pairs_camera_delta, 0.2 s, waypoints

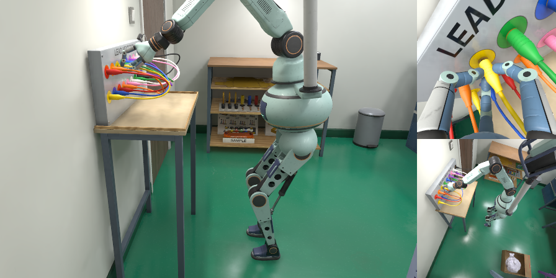R -357 -310 1362, -83 51 24, 55 64 53, 14, tips 0 -13 144, 21 7 145, -10 5 145. Base. Camera 1245, 1 -93 -36

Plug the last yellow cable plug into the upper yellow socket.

position x=-3 y=+1 z=+2 rotation rx=-0.1 ry=+0.1 rz=-0.1 grip=-14 thumb thumb_x=+2 thumb_y=+12 thumb_z=-6 index index_x=-35 index_y=-15 index_z=-25 middle middle_x=+28 middle_y=-7 middle_z=-19 | base forward=+0 left=+0 turn_left=+0.0
